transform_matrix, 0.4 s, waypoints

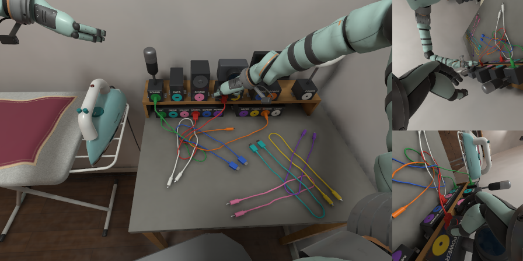R 570 -308 140, 41 -13 -90, 27 96 -1, 13, tips 15 21 91, 14 58 92, 6 36 63. L 637 47 380, 53 -66 -53, 78 63 0, 20, tips 13 -23 105, 18 -55 105, 4 -56 105. Base. Head -19 46. Camera 123 -27 604, 57 -22 -79, -32 -95 3
right matrix: -0.872 0.273 0.406 0.570 0.241 0.962 -0.129 -0.308 -0.426 -0.014 -0.905 0.140; gripper: 0.013; thumb: 0.015 0.021 0.091; index: 0.014 0.058 0.092; middle: 0.006 0.036 0.063
left matrix: -0.334 0.779 0.530 0.637 0.416 0.627 -0.659 0.047 -0.846 0.001 -0.534 0.380; gripper: 0.020; thumb: 0.013 -0.023 0.105; index: 0.018 -0.055 0.105; middle: 0.004 -0.056 0.105
base: 0.000 0.000 0.000
head: -0.332 0.811

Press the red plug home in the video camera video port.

right matrix: -0.872 0.273 0.406 0.569 0.242 0.962 -0.129 -0.307 -0.425 -0.014 -0.905 0.135; thumb: 0.015 0.021 0.090; index: 0.014 0.057 0.092
left matrix: -0.334 0.779 0.531 0.637 0.416 0.627 -0.659 0.046 -0.846 0.001 -0.534 0.380; index: 0.018 -0.056 0.106
